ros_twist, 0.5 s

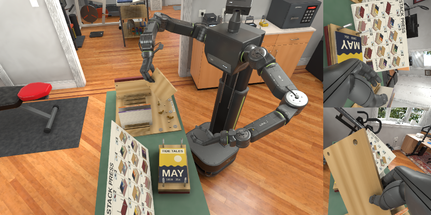R 595 -23 335, -23 42 -88, 94 33 -9, 0, tips 13 33 105, 16 47 105, 4 44 105, -10 42 101, -23 40 92. L 591 302 234, 25 -94 23, -77 -5 63, 24, tips 13 -22 104, 17 -58 105, 4 -59 105, -11 -59 102, -23 -61 92. Base. Camera 1044 705 922, -41 -61 -68, -82 57 -2

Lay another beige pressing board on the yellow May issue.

right_twist: {linear: {x: -0.007, y: 0.167, z: 0.007}, angular: {x: 0.42, y: 0.43, z: -0.44}}
right_gripper: {position: 0.000}
right_thumb: {thumb_x: 0.000, thumb_y: 0.000, thumb_z: 0.000}
right_index: {index_x: 0.000, index_y: 0.000, index_z: 0.000}
right_middle: {middle_x: 0.000, middle_y: 0.000, middle_z: 0.000}
right_ring: {ring_x: 0.000, ring_y: 0.000, ring_z: 0.000}
right_little: {little_x: 0.000, little_y: 0.000, little_z: 0.000}
left_twist: {linear: {x: -0.027, y: -0.066, z: 0.086}, angular: {x: 0.15, y: -0.33, z: -0.19}}
left_gripper: {position: 0.022}
left_thumb: {thumb_x: 0.000, thumb_y: 0.001, thumb_z: 0.001}
left_index: {index_x: 0.000, index_y: 0.001, index_z: 0.001}
left_middle: {middle_x: 0.000, middle_y: 0.000, middle_z: 0.000}
left_ring: {ring_x: 0.000, ring_y: 0.002, ring_z: 0.000}
left_little: {little_x: 0.000, little_y: 0.003, little_z: 0.001}
cmd_vel: {linear: {x: 0.000, y: 0.000}, angular: {z: 0.000}}
